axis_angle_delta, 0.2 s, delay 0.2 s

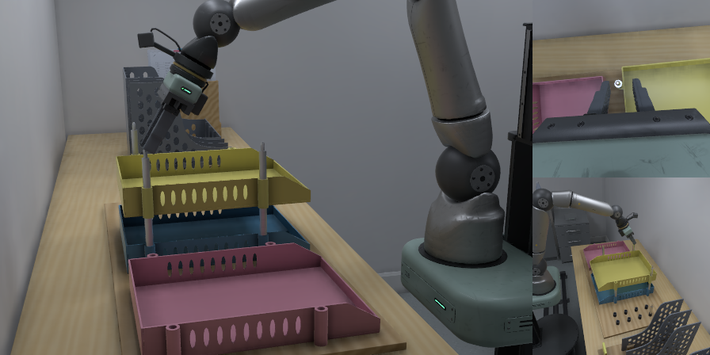R 623 5 240, 52 1 -85, 2 -100 0, 34. Camera 683 1134 468, -21 -94 -25, -97 22 -1

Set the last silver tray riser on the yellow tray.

position: -2.4 -6.3 4.5; rotation: 0.02 0.08 -1.00 2.9
